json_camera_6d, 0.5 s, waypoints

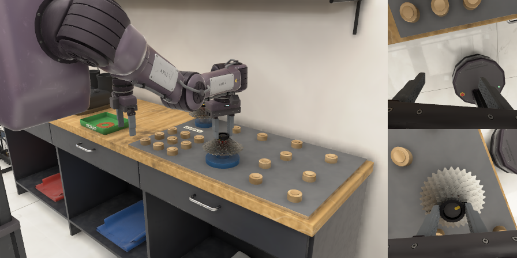R 99 16 1242, 2 93 35, -91 17 -39, 43. L -231 -4 1247, 2 93 36, 53 29 -80, 93. Base. Camera 1355, -2 -93 -36
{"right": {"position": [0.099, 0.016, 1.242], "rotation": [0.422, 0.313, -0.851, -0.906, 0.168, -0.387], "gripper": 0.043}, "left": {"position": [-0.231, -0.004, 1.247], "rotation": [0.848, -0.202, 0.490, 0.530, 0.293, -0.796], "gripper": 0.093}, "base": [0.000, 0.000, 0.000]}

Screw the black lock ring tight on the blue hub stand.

{"right": {"position": [0.099, 0.016, 1.242], "rotation": [-0.546, 0.308, -0.780, -0.838, -0.180, 0.515], "gripper": 0.032}, "left": {"position": [-0.231, -0.004, 1.249], "rotation": [0.846, -0.204, 0.493, 0.533, 0.289, -0.795], "gripper": 0.093}, "base": [0.000, 0.000, 0.000]}
